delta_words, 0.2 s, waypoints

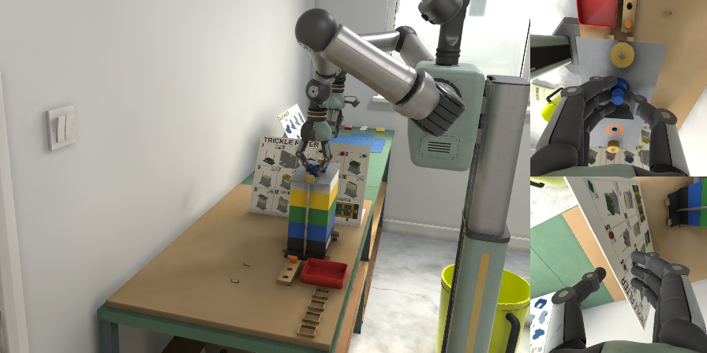R 267 410 1944, 0 100 0, -54 0 -84, 37, tips 0 -28 145, 23 26 146, 0 26 146, -23 25 146. L 165 444 1564, 1 100 -1, -96 1 27, 14, tips 0 15 144, 23 -12 145, 0 -17 145, -23 -10 146. Base. Camera 739, 1 29 96, 100 -4 0

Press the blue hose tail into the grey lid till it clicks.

R left 1 away 1 tipaway 0 close 1t500500500i500501500m500501500r500500499 L up 2 near 1 tipaway 0 close 14t500495499i500501500m500505500r500500500 B500500500
